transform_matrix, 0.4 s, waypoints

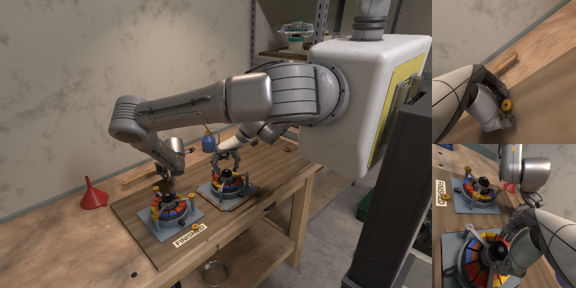R 460 55 123, 1 1 -100, 72 69 1, 49, tips 13 18 134, 26 83 135, 7 83 135, -11 44 70. L 690 195 34, 0 -1 -100, -100 -1 0, 39, tips 14 -23 134, 25 -78 135, 7 -78 135, -11 -43 72. Base. Camera -173 654 709, 67 -58 -47, -67 -74 -4
right matrix: -0.694 0.720 0.006 0.460 0.720 0.694 0.015 0.055 0.006 0.015 -1.000 0.123; gripper: 0.049; thumb: 0.013 0.018 0.134; index: 0.026 0.083 0.135; middle: 0.007 0.083 0.135; ring: -0.011 0.044 0.070
left matrix: 0.005 -1.000 0.000 0.690 -1.000 -0.005 -0.007 0.195 0.007 0.000 -1.000 0.034; gripper: 0.039; thumb: 0.014 -0.023 0.134; index: 0.025 -0.078 0.135; middle: 0.007 -0.078 0.135; ring: -0.011 -0.043 0.072
base: 0.000 0.000 0.000

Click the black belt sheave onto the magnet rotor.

right matrix: -0.694 0.720 0.001 0.460 0.720 0.694 -0.001 0.056 -0.001 0.000 -1.000 0.127; middle: 0.007 0.084 0.135; ring: -0.011 0.044 0.071
left matrix: 0.005 -1.000 0.000 0.690 -1.000 -0.005 -0.007 0.196 0.007 0.000 -1.000 0.034; ring: -0.011 -0.043 0.071
